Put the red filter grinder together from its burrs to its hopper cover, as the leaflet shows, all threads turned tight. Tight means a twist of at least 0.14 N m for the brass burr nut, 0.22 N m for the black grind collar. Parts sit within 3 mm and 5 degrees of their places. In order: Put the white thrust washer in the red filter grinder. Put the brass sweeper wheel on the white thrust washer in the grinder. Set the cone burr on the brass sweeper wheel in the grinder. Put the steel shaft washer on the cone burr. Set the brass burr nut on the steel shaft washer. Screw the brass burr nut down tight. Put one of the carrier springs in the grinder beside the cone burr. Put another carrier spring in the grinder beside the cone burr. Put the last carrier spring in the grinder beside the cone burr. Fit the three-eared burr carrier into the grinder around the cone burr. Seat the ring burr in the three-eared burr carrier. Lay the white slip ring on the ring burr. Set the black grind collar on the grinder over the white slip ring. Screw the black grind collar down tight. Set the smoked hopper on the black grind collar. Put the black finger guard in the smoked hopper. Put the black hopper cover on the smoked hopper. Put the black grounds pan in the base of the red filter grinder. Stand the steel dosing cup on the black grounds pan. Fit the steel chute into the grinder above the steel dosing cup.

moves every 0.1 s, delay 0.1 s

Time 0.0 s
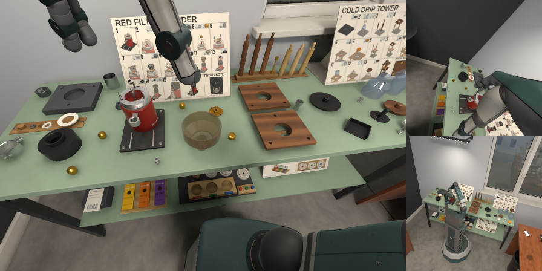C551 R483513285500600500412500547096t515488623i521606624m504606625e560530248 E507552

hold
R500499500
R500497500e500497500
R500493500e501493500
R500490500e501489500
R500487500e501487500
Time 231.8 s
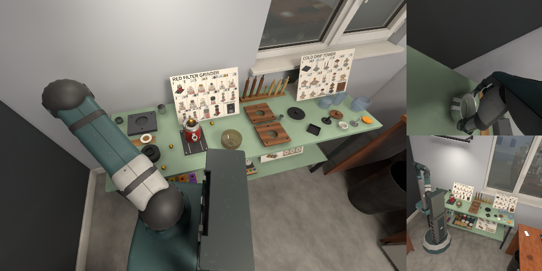C554 R383705361511595530406500534045t515505625i515586626m507544570e419568327 E414554

Rm500500497
hold
Rm500500497
R500500500498502501500
R500500501496505501500
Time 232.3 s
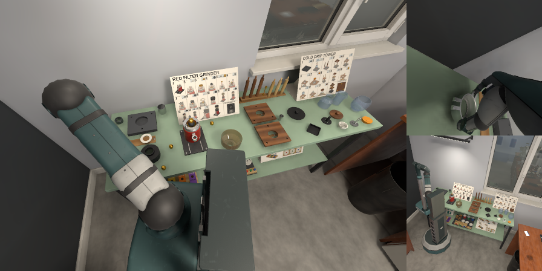C554 R383705361511595529406500534045t515505625i515586626m507544566e419568327 E414554

R500500502495506502500t500514499m500501498
R500500502496505502500t500511500i501490500
R500500501498503501500t500504500i500497500m500500499
Rt500499500i500501500m500499501
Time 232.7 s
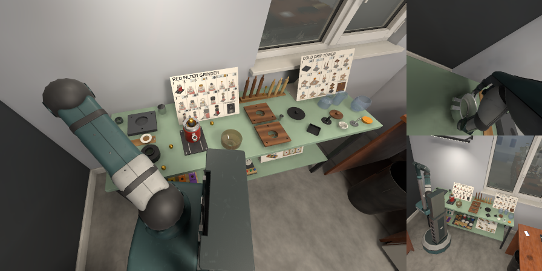C554 R382705361511597523409500542045t515505624i515586626m507545563e419568327 E414554

Rt500497500i500502500
Rt500498500
hold
Rt500505500i500501500m500500510
hold
Rt500505500
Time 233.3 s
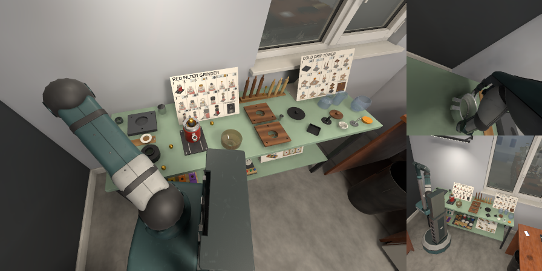C554 R382705361511597523409500542048t515503624i515588626m507543566e419568327 E414554

Rt500502500i500496500
Rt500506500i500490500m500500498
Rt501511500i501485500m500500497
Rt501512500m500500497
Rt500515500i501486500m500500497
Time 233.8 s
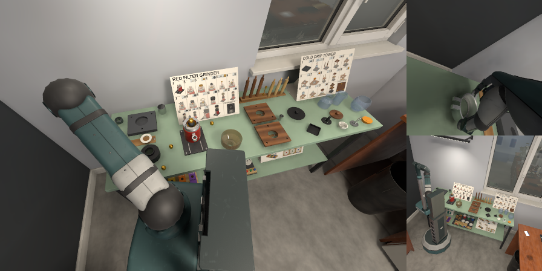C554 R382705361511597523409500542045t515506624i515587625m507544572e419568327 E414554

Rm500500497
Rm500500497
Rm500500497
R501498500
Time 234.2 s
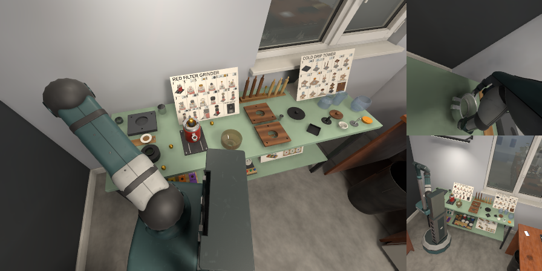C554 R382705361511597523409500542044t515506625i515587626m507544568e419568327 E414554

R501487500m500500497
R504475501500501500500
R513465506500503500500i501486499m500500497
R523462510500506500500
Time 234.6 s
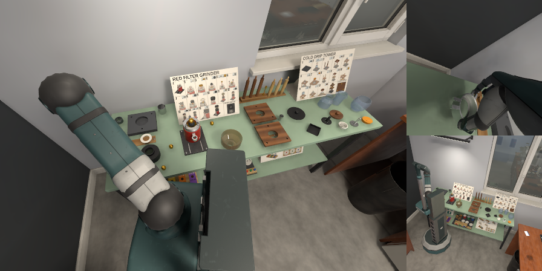C554 R384698362511597523410500543044t515506625i515587626m507544565e422563325 E414554

R532464514500508500500
R538469517500509500500m500501499
R542473519500511499500
R544476520499511499500
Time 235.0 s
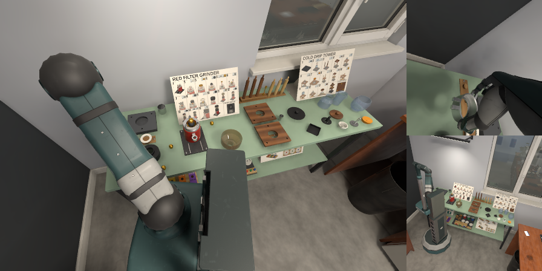C554 R398683367513597521416499554044t515506625i515587625m507544563e435550321 E414554

R546479521500512499500
R547480522500512500500
R547482522500513499500
R548483522500513499500
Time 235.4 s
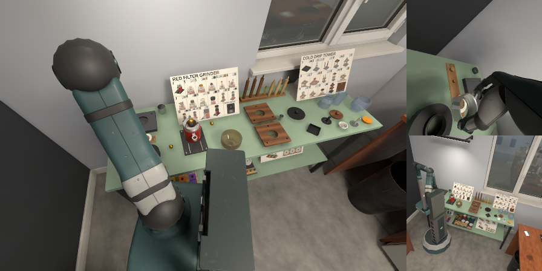C554 R417674376517597518427500568045t515506625i515586625m507545563e448542319 E414554

R549484522500513499500
R550485523500513499500
R550486523501513499500
R550486523501513499500
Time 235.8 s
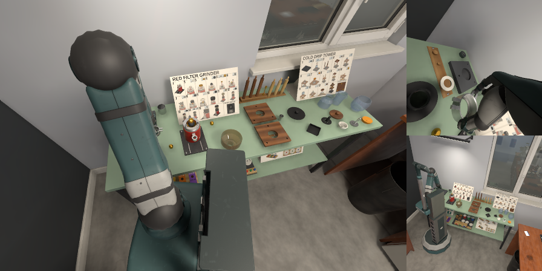C554 R437667385520597514441500581045t515506625i515586625m507545563e458538316 E414554

R550487522500513499500
R551488522500513499500
R551489522500512499500
R551491522500512499500
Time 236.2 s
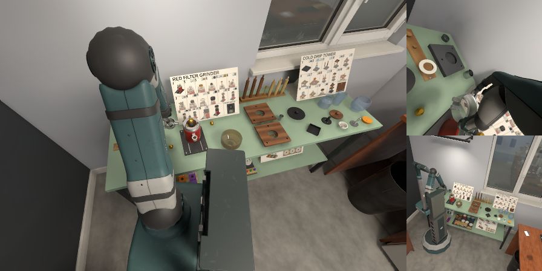C554 R457662393522597510457500590045t515506625i515586625m507545563e466536315 E414554

R550495521500511499500t502514500
R547499520501510499500
R537506515501508500500
R525512510500505500500
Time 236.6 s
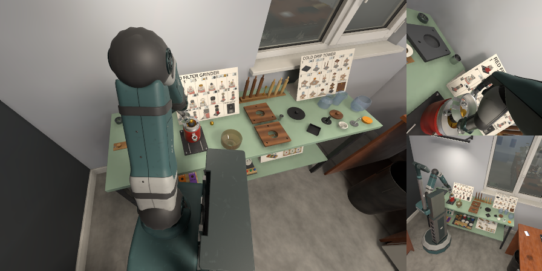C554 R476660402524597507472500596045t516506625i515586625m507545563e473538318 E414554

R513510505
hold
R502500500501500500500
hold
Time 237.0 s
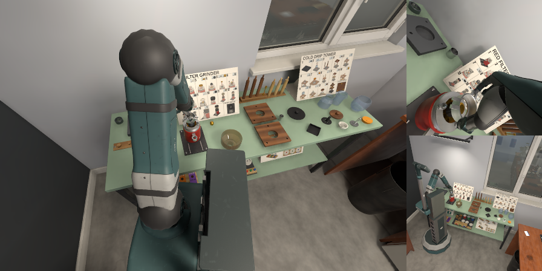C554 R481663404524597506475500597045t516506625i515586625m507545563e475540322 E414554

hold
R501501502499498499500
R501502503497497498500t499514499
R501506502498498498500
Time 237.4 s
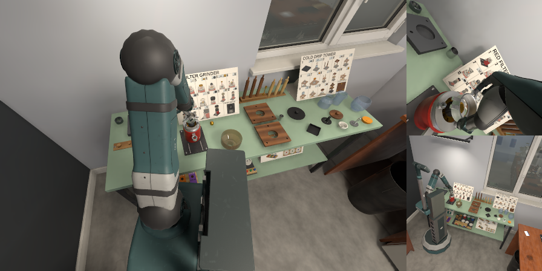C554 R481664404526597506474501596045t516506625i515586625m507545563e475540322 E414554

R500510501
R500513500
R500514500500500500500
R500515500
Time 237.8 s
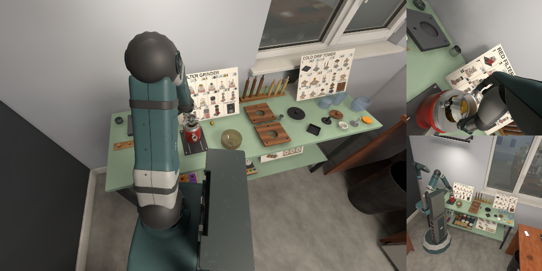C554 R481668404527596505472503596045t515506624i515586625m507545563e475542326 E414554

R499513500t501511500i500490500
R499508499t500504500i500497500
Rt500499500i500501500
Rt500497500i500503500
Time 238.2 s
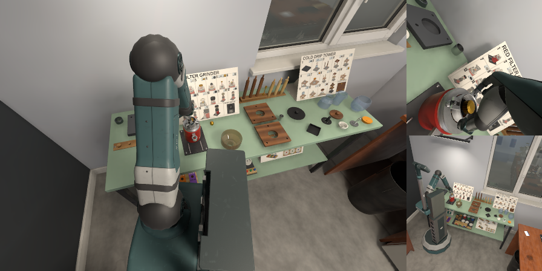C554 R481673404526596505472503596046t515506624i515587625m507545563e476545329 E414554

R500500500t500496500i500503500
hold
Ri500502500m500499503
Rm500500506
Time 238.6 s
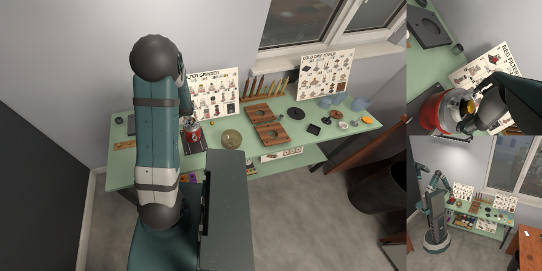C554 R481673404526596505472503596050t515502624i515590625m507545563e476545330 E414554

Rm500500506
Rm500500506
Rm500499505
Rm500499504
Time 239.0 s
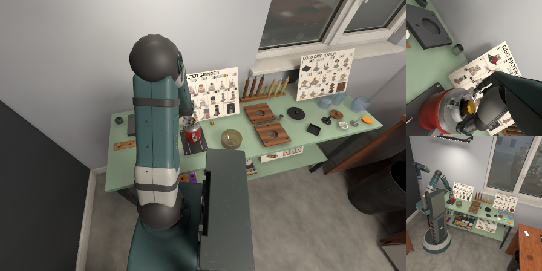C554 R481673404526596505472503596051t515502624i515591625m507544570e476545330 E414554

hold
R500498500m500500502
R500487500
R497475500
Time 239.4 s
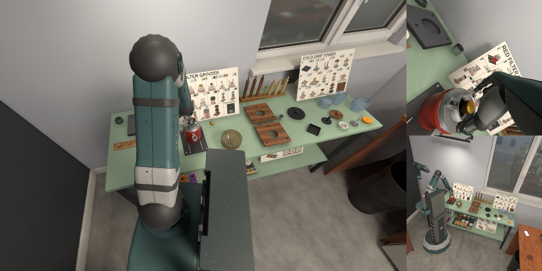C554 R481672404526596505472503596051t515502624i515591625m507543574e476545329 E414554

R485470503500498501500
R472472507500496502500
R460481511500495502500
R452491512499494503500t500505500i500496500
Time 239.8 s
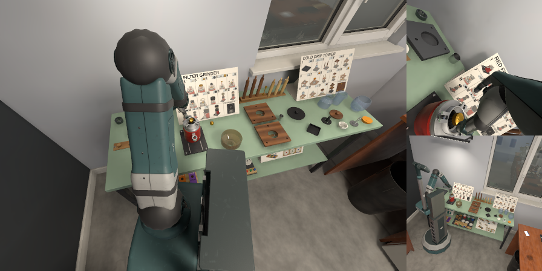C554 R473660407525597506468502595051t515502624i515591625m507543574e473540322 E414554

R449498512499494503500i500495500m500500499
R448503512500494503500i500496500m499500500
R447506512500494503500t500505500i500495500m500500499
R446508512499494504500t500501500i500501500m499500500
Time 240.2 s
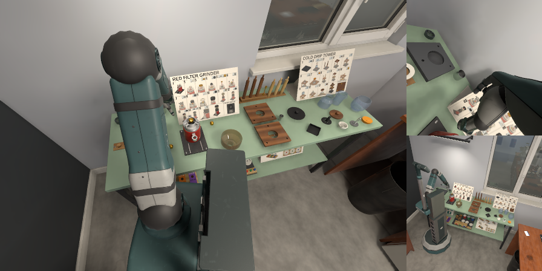C554 R452660412520598507459502591044t515506624i515587625m506543574e466541324 E414554

R447510511499495504500i500501500
R448511511499495504500
R448511511499496504500t500499500
R448512512500496504500m501500500
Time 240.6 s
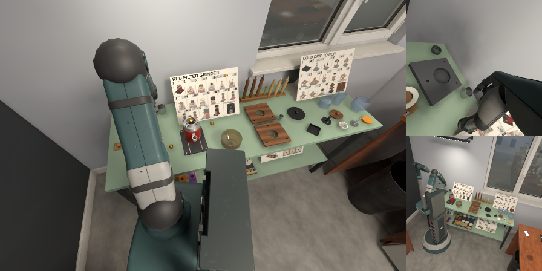C554 R429664417514599506453501588043t515507624i515587625m505543574e457547330 E414554

R448513511500496503500
R448513511499496503500
R449514511499497503500
R450515511499498503500
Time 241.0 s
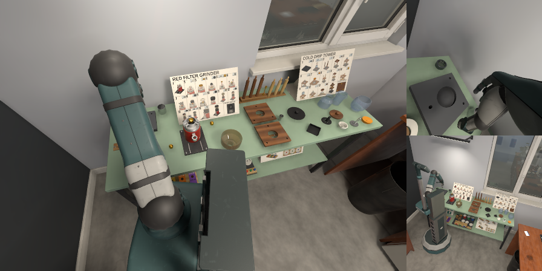C554 R407670422510599505448501585044t515507624i515587625m506543574e448556337 E414554

R451516511499498503500
R451517511499498503500
R450519511499498503500
R451521511499498503500
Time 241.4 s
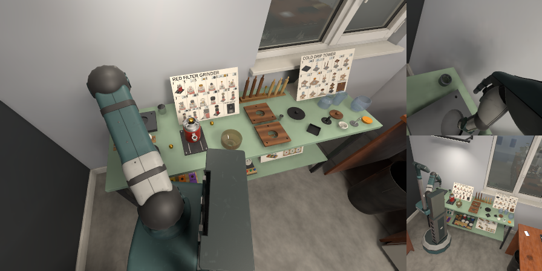C554 R386677427506600502445501583044t515507624i515587625m506543574e437569342 E414554

R453523511499499503500
R456525511500499503500
R460530510500499503500
R466533508
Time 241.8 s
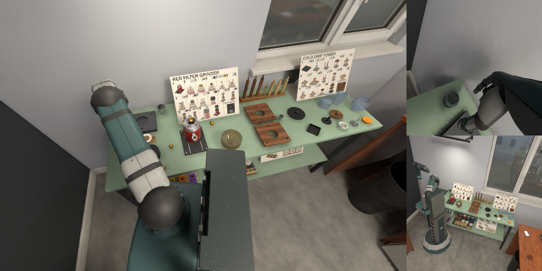C554 R366687432502600500443501582044t515507624i515587625m506543574e428588346 E414554

R477531505500500502500
R489526503
R496515502
hold
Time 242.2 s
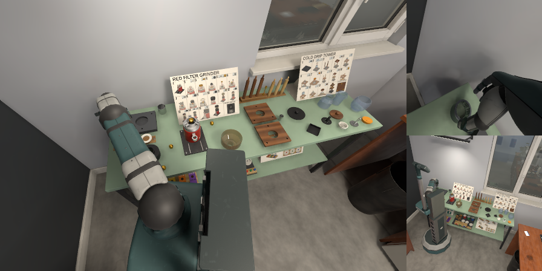C554 R358699434500600499443501582044t515507624i515587625m506543574e423608347 E414554

R500500500
hold
hold
R502506498i500499500
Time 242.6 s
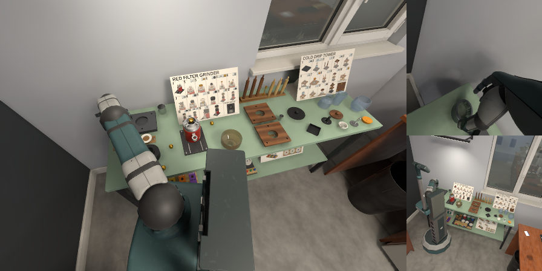C554 R358700434500600500443500582044t515507624i515587625m506543574e423609347 E414554

R505512496t500504500i500495500
R504515497t500503500i500497500
R502513499t500506500i500494500
R501508500t500501500i500501500
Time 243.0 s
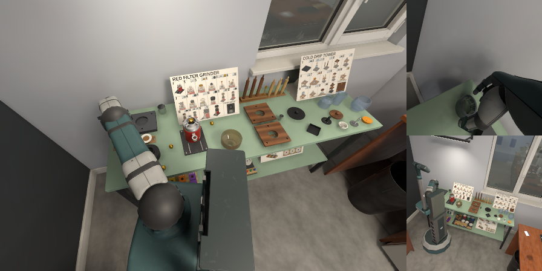C554 R359705433500600500443500582039t515509624i515584625m506543574e423610348 E414554

R500503500t500499500i500501500
Rt500498500
Rt500504500i500495500
Ri500495500
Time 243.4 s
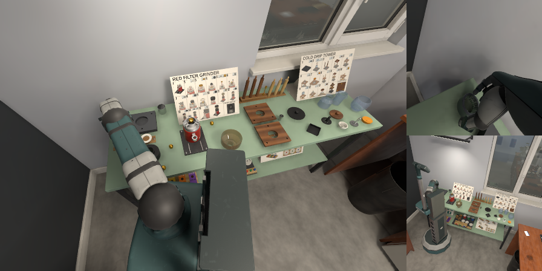C554 R359706433500600500443500582039t515510624i515584625m506543574e423612348 E414554

Ri500495500
Rt500504500i500495500
Rt500503500i500495500
Rt500503500i500495500
Rt500504500i500501500
Rt500505499i500495499
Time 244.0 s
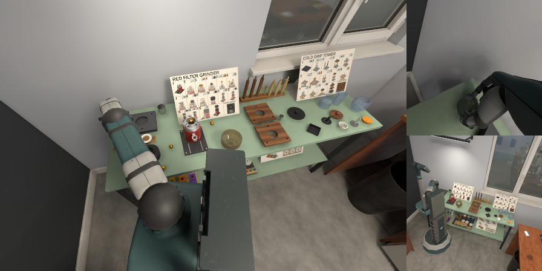C554 R359706433500600500443500582029t515516625i515576626m506543574e423612348 E414554

Rt501511498i501489498m500500497
Rt501515498i502483497
Rm500500497
Rt501516497i502483497m500500497
Rt501516497m500500497
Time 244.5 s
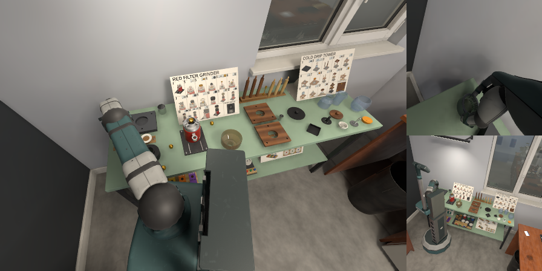C554 R359706433500600500443500582027t515517624i515575625m507543571e423612348 E414554

Rm500500497
Rm500500497
R500497500
R501487499m500500497
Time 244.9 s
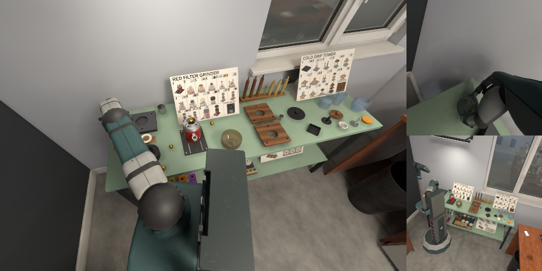C554 R359706433500600500443500582027t515517624i515575625m507544567e423612348 E414554

R504475499
R515465497500502500500
R526461493499503500500m500501498
R535462491500504500500
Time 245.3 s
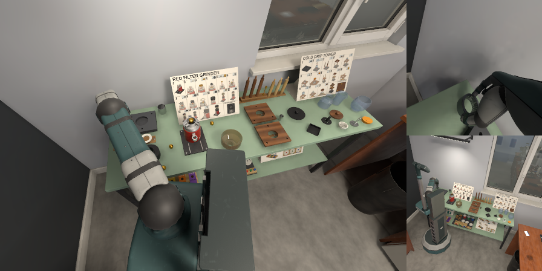C554 R364695432500600500444500583027t515517624i515575625m507544565e425601347 E414554

R540467490500504500500
R544472489499505499500
R546475489499505499500
R547477489499506499500
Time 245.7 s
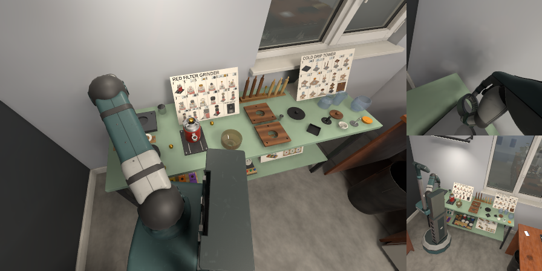C554 R381682427500600501450499587027t515517624i515575625m507545563e432577344 E414554

R547478488499506500500
R549480489499506500500
R549481489499507499500
R550482489499507499500
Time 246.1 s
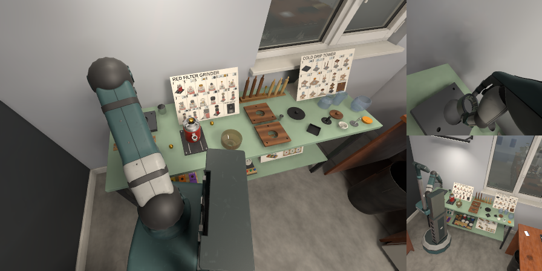C554 R401673422500600500458499591027t515517624i515575625m507545563e442562339 E414554

R550483488500507499500
R550484488500508500500
R551484488499508500500
R551484489499508499500
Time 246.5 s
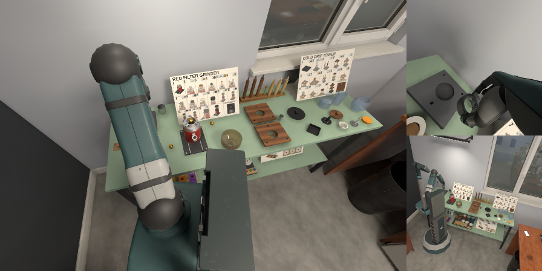C554 R422666417499600501469499595027t515517624i515575625m507545563e453551333 E414554

R552485489499509499500
R552487489499510500500
R552488488500510500500
R552489488500510499500
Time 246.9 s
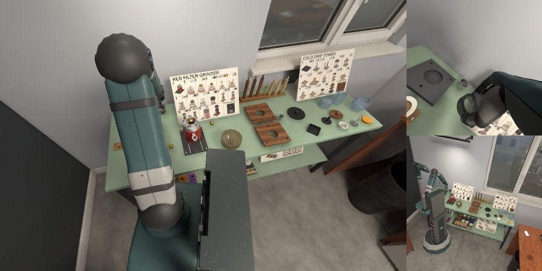C554 R443660412499600500482500598027t515517624i515575625m507545563e462543326 E414554

R553490488499510499500
R554493488499511499500
R554497488500511499500
R552504489500511499500
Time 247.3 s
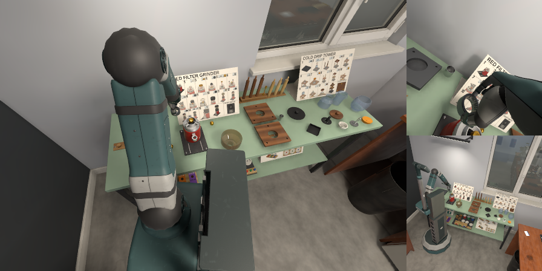C554 R462656407500600500496500600027t515517624i515575625m507545563e470538319 E414554

R547511490500510500500
R533517493500507500500
R519520496499504499500
R509514498
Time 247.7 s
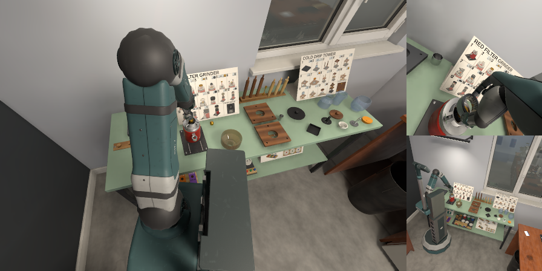C554 R480662402500600500510500599027t515517624i515575625m507545563e475538319 E414554

hold
hold
R501499500
hold
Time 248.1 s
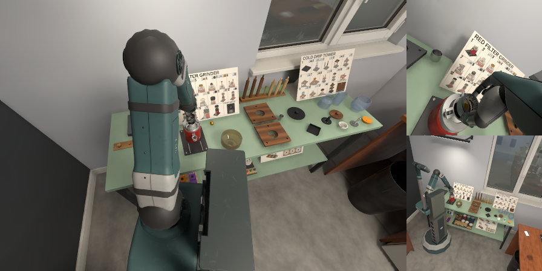C554 R482664402500600500511500599027t515517624i515575625m507545563e477540322 E414554

hold
R500502501
R500505502
R500509501
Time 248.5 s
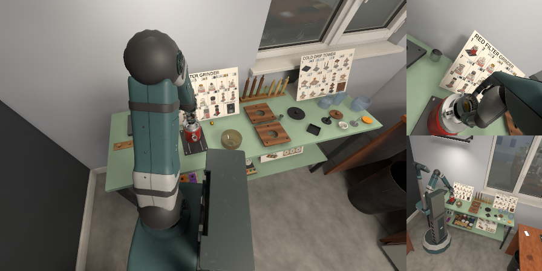C554 R482665403500600500511500599027t515517624i515575625m507545563e477540322 E414554

R500511500
R500511500
R500510500t501512498i501488498
R500507499t500504500i500496500
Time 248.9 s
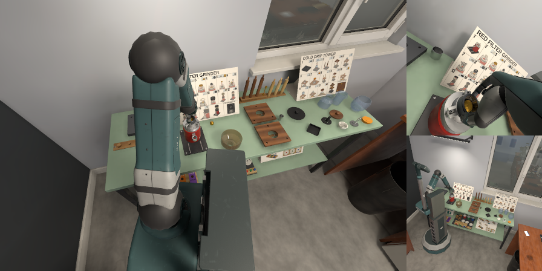C554 R482670403500600500511500599027t515517624i515575625m507545563e477543326 E414554

Rt500499500i500501500
Rt500497500i500503500
R500499500t500496500i500504500
R500500500500500500500i500504500m500499502
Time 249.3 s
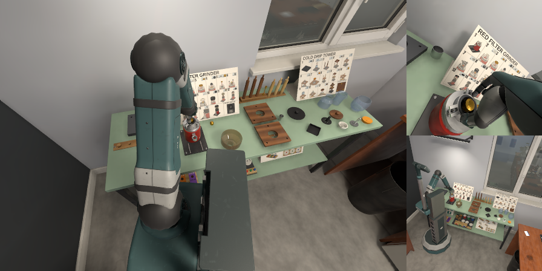C554 R482671403500600500511500599030t515516624i515577625m507545563e477543327 E414554

R500500500m500499506
hold
Rm500500506
Rm500500506
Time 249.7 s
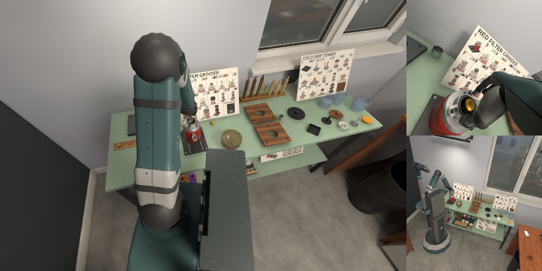C554 R482671403500600500511500599034t515513624i515580625m507543569e477543327 E414554

hold
hold
R500490500499500500500
R500481499496500501500
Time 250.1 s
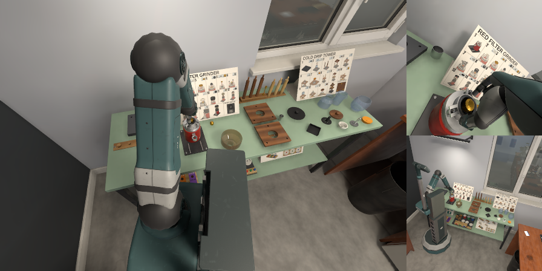C554 R482670402500600499511501599035t515512624i515580625m507543574e477543327 E414554

R499484498492500501500
R499492498488500501500
R500497498486500502500
R500499498487500501500
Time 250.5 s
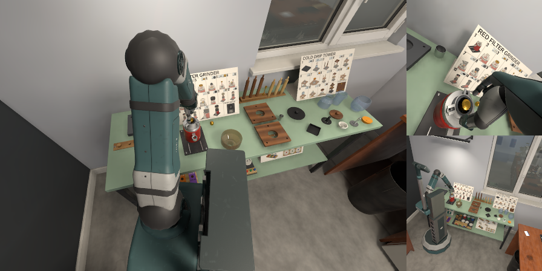C554 R482665402499599489511511599035t515512624i515580625m507543574e477541323 E414554

R500504498492500501500
R499509499496500500500
R500511500
R500511500
